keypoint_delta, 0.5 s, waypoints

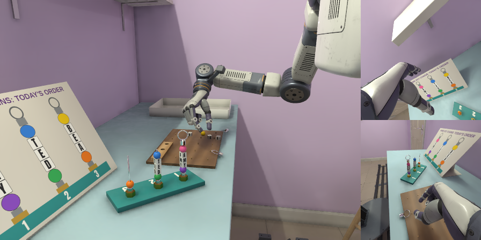R 76 270 906, 31 86 -41, -79 -1 -61, 12, tips 15 27 124, 15 66 125, 6 43 74, -10 40 66, -21 39 60. L -215 -132 642, 0 100 0, 98 0 -21, 96, tips 15 12 123, 21 -106 124, 4 -106 125, -13 -107 122, -28 -104 102. Camera 364, 0 26 97, 100 2 0

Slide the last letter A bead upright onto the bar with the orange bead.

R552532586491519568504520545t500500500i500500500m500500500r500500500l500500500 L500501500
